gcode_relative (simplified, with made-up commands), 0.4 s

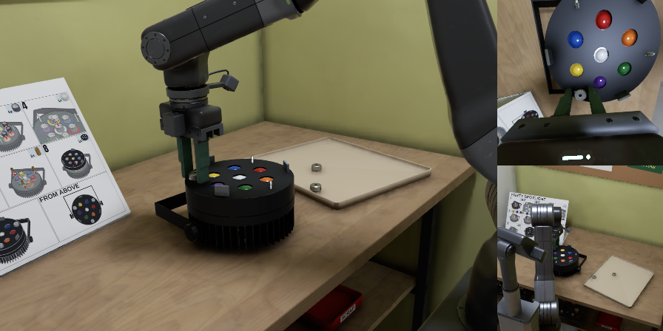R 553 165 120, 0 -1 -100, -100 4 0, 31. Base. Camera -49 677 414, 64 -69 -34, -74 -67 -4

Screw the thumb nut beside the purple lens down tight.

G91 G1 X-0.5 Y-0.3 Z0.4 A0.0 B0.1 C47.1 S30.8
